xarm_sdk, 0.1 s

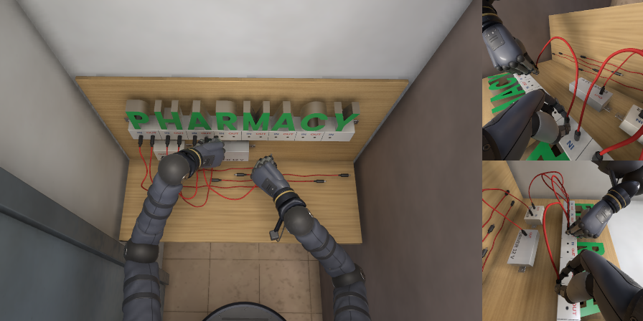R 603 -49 280, 81 -17 -56, 36 90 26, 1, tips 14 35 125, 17 57 126, 7 45 63, -10 43 56, -22 42 51. L 650 128 303, 80 19 -57, 5 92 38, 3, tips 14 -35 124, 19 -61 125, 7 -45 63, -10 -43 56, -22 -42 51. Base. Camera 190 21 1287, 39 1 -92, 2 -100 0
right.set_servo_cartesian([602.9, -49.4, 279.7, 155.3, 52.3, 138.3])
right.set_gripper_position(8)
right.move_thumb(14.2, 35.3, 124.7)
right.move_index(16.7, 57.2, 126.1)
right.move_middle(6.6, 45.1, 63.1)
right.move_ring(-10.0, 43.2, 55.8)
right.move_little(-21.9, 42.0, 50.7)
left.set_servo_cartesian([649.8, 127.6, 303.0, 145.8, 46.9, 150.5])
left.set_gripper_position(26)
left.move_thumb(14.3, -35.2, 124.1)
left.move_index(19.2, -60.9, 125.1)
left.move_middle(6.7, -45.3, 63.0)
left.move_ring(-10.2, -43.3, 56.1)
left.move_little(-21.8, -41.6, 50.9)
base.move(0.0, 0.0, 0.0)

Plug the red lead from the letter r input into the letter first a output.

right.set_servo_cartesian([602.7, -49.2, 279.8, 155.3, 52.3, 138.3])
right.set_gripper_position(0)
right.move_thumb(16.5, 46.3, 121.6)
right.move_index(17.4, 47.2, 123.0)
right.move_middle(6.5, 45.2, 63.0)
right.move_ring(-10.4, 42.7, 56.0)
right.move_little(-21.5, 42.0, 50.7)
left.set_servo_cartesian([641.5, 126.6, 300.3, 144.8, 48.0, 151.1])
left.set_gripper_position(34)
left.move_thumb(14.5, -34.2, 124.0)
left.move_index(19.1, -61.7, 124.9)
left.move_ring(-10.7, -42.7, 55.5)
left.move_little(-22.1, -41.5, 51.4)
base.move(-0.1, 0.0, 0.0)
